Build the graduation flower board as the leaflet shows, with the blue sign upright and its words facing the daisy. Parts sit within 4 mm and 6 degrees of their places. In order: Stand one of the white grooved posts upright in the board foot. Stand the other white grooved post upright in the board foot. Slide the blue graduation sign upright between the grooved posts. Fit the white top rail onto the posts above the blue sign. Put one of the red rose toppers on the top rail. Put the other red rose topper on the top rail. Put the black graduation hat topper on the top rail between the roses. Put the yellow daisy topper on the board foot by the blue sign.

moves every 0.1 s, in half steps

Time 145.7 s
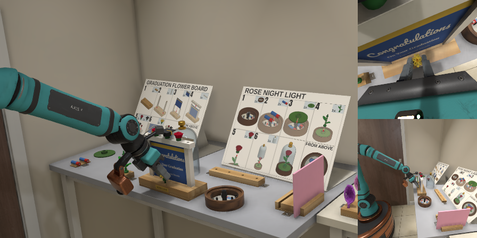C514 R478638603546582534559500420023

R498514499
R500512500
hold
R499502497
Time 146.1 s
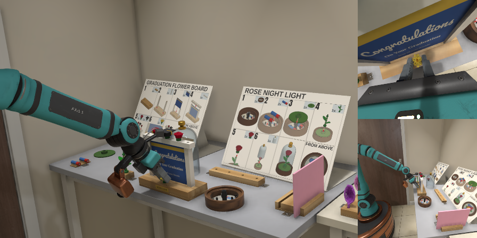C514 R478640603547582534559500420023

hold
hold
R500502500499500502514
hold
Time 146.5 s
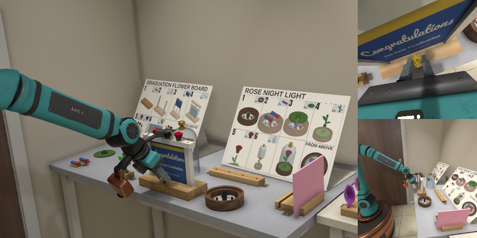C514 R478640603546582534560500420029

hold
hold
R491484492
R480462483
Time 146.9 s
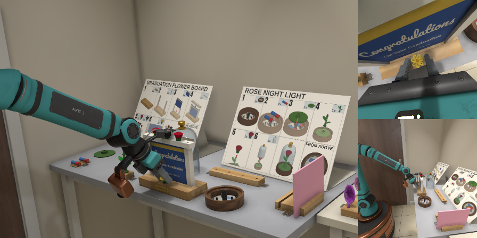C514 R478640603546582534560500420038

R467438473
R460418469
R458402465
R458390465
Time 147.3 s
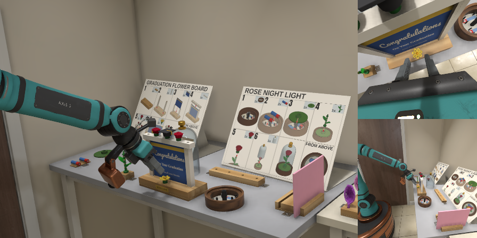C514 R472628599546582534560500420038

R457380463
R457376463
R466398468
R479436480
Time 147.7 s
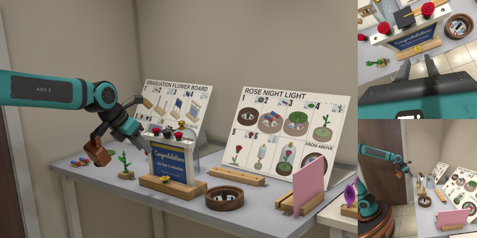C514 R465608592546582534560500420038

hold
hold
hold
hold
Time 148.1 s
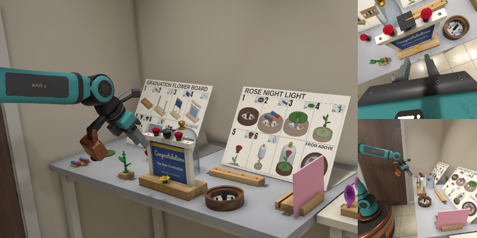C514 R464605592546582534560500420038

hold
hold
hold
hold
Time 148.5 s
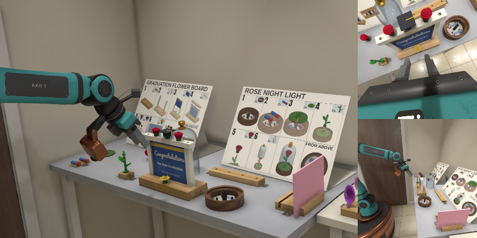C514 R464605592546582534560500420038

hold
hold
hold
hold
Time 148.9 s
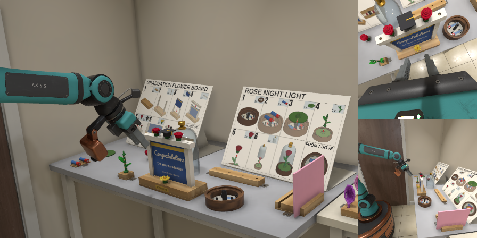C514 R464605592546582534560500420038

done
